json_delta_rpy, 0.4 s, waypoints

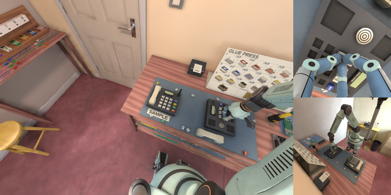R 420 -142 870, 0 1 -100, -5 100 1, 6, tips 0 -11 147, 8 6 148, -10 6 147. Base. Camera 33 235 1508, 44 18 -88, 38 -92 0

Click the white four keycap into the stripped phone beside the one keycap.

{"arm": {"position": {"x": -0.4, "y": 0.1, "z": -18.9}, "grip": 0.00, "thumb": {"thumb_x": 0.0, "thumb_y": 8.5, "thumb_z": -4.4}, "index": {"index_x": -10.5, "index_y": -6.6, "index_z": -6.5}, "middle": {"middle_x": 9.0, "middle_y": -5.3, "middle_z": -5.5}}, "base": {"forward": 0.0, "left": -0.1, "turn_left": 0.0}}
